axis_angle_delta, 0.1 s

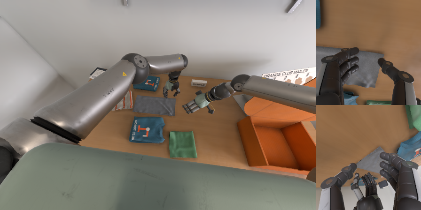R 519 -148 917, 7 52 -85, -81 53 26, 52, tips 0 -36 145, 23 34 146, 0 34 146, -23 34 147. L 635 -26 874, -1 1 -100, 4 -100 -1, 42, tips 0 31 145, 23 -29 147, 0 -29 146, -23 -29 146. Base. Head 7 57. Camera 126 6 1512, 53 7 -84, 13 -99 0

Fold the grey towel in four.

right position: 0.2 0.0 -0.1; rotation: 0.74 0.16 -0.66 0.8; gripper: 5.2; thumb: 0.0 0.0 0.0; index: 0.0 0.0 0.0; middle: 0.0 0.0 0.0; ring: 0.0 0.0 0.0
left position: 0.5 -0.5 -0.3; rotation: 0.06 -0.21 -0.98 2.1; gripper: 4.2; thumb: 0.0 0.0 0.0; index: 0.0 0.0 0.0; middle: 0.0 0.0 0.0; ring: 0.0 0.0 0.0
base: 0.0 0.0 0.0
head: 0.1 0.0
